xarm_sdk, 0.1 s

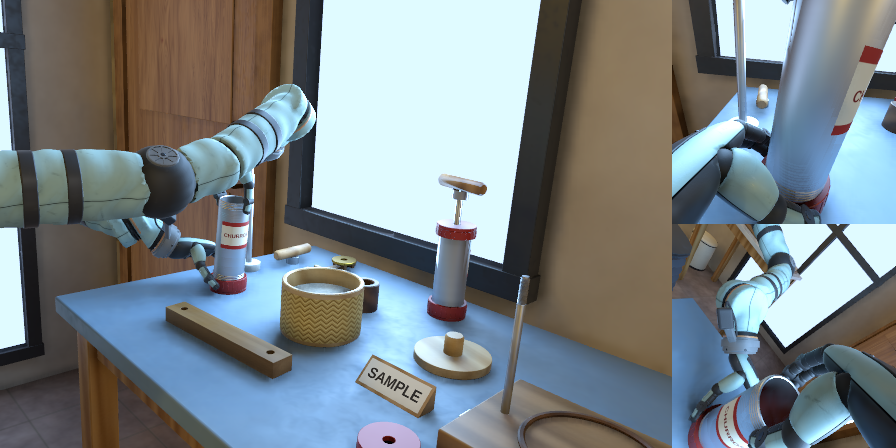R 627 -129 166, -1 7 -100, -16 98 7, 49, tips 13 6 105, 18 68 105, 3 68 106. L 626 -115 19, 26 -72 -64, -94 -34 0, 62, tips 13 -3 105, 18 -77 106, 3 -78 105. Base. Camera 58 -967 387, 68 69 -24, 72 -69 7
right.set_servo_cartesian([627.3, -129.3, 166.2, 175.9, 0.0, -170.5])
right.set_gripper_position(518)
right.move_thumb(12.9, 6.4, 104.8)
right.move_index(18.1, 67.9, 105.4)
right.move_middle(3.1, 68.4, 105.5)
left.set_servo_cartesian([625.7, -114.9, 19.3, 179.9, -50.0, -70.0])
left.set_gripper_position(649)
left.move_thumb(12.9, -3.5, 104.6)
left.move_index(17.7, -77.2, 105.5)
left.move_middle(3.3, -78.1, 105.3)
base.move(0.0, 0.0, 0.0)

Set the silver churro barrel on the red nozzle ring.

right.set_servo_cartesian([626.3, -122.3, 165.6, 178.3, 0.2, -170.5])
right.set_gripper_position(360)
right.move_thumb(13.9, 25.5, 102.8)
right.move_index(17.0, 56.0, 104.4)
right.move_middle(3.4, 62.0, 104.0)
left.set_servo_cartesian([625.6, -114.7, 19.4, 179.9, -50.0, -70.0])
left.set_gripper_position(495)
left.move_thumb(13.7, -24.3, 103.1)
left.move_index(17.0, -63.3, 105.5)
left.move_middle(3.5, -71.2, 105.1)
base.move(-0.2, 0.1, 0.0)
